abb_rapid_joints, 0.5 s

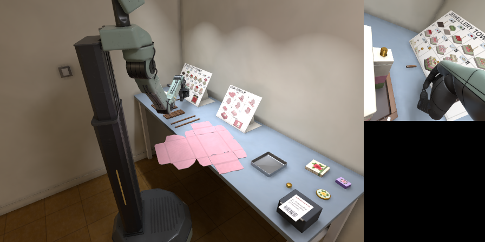R joints -66 31 76 -2 -70 3, 360 644 44, 0 0 -100, 46 89 0, 2, tips 22 40 129, 25 69 131, 8 53 78, -14 50 70. Torso joints 628. Base. Camera 137 -1033 824, 10 86 -50, 99 -15 -5
MoveAbsJ [-65.5,30.8,75.9,-2.2,-69.8,3.1], vmax, fine, tool0;
g_MoveTo 1.7;
Set_thumb [22.1,40.2,129.1];
Set_index [24.7,68.5,130.7];
Set_middle [8.2,53.5,78.1];
Set_ring [-13.5,50.2,69.6];
Set_torso [627.5];
Set_base [0.0,0.0,0.0];

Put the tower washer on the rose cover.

MoveAbsJ [-69.6,34.4,87.1,2.2,-85.6,-5.9], vmax, fine, tool0;
g_MoveTo 0.0;
Set_thumb [22.4,44.9,127.0];
Set_index [25.4,64.4,128.5];
Set_middle [8.2,53.5,78.0];
Set_ring [-13.5,50.2,69.5];
Set_base [0.1,0.0,0.0];
